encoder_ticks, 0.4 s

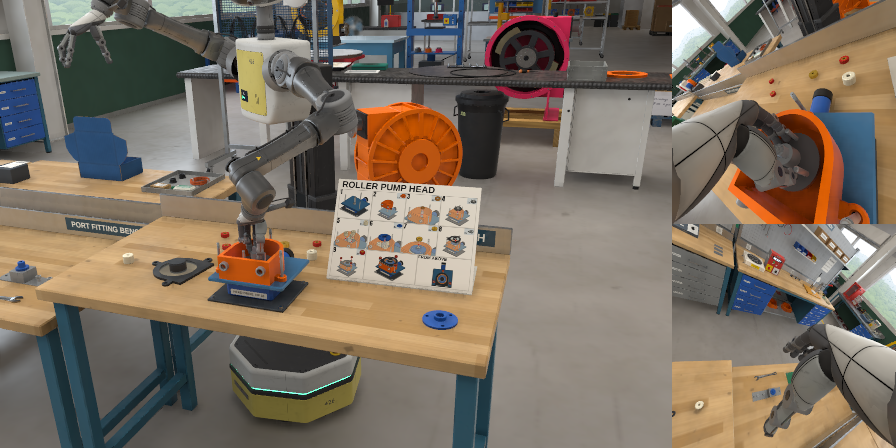R joints 112 33 -69 68 -102 89 -122, 673 58 1465, 0 0 -100, 100 0 0, 104, tips 9 -10 133, 25 112 135, 7 113 135, -11 113 131. L joints 15 81 -34 81 120 -79 -109, 419 599 974, 1 3 -100, 16 99 3, 42, tips 14 -21 134, 25 -79 136, 7 -80 135, -11 -44 70. Torso joints 913. Base. Camera 1055 2022 1638, -50 -79 -35, -84 54 -2
3321,2427,1265,2821,889,3056,664,104,9,-10,133,25,112,135,7,113,135,-11,113,131,2221,2964,1666,2965,3411,1149,804,42,14,-21,134,25,-79,136,7,-80,135,-11,-44,70,913,0,0,2048

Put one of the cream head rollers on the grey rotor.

3318,2428,1264,2826,888,3054,668,104,9,-10,133,25,112,135,7,113,135,-11,113,131,2225,3016,1674,3004,3449,1142,823,42,14,-21,134,25,-79,136,6,-80,135,-11,-44,71,917,0,0,2048
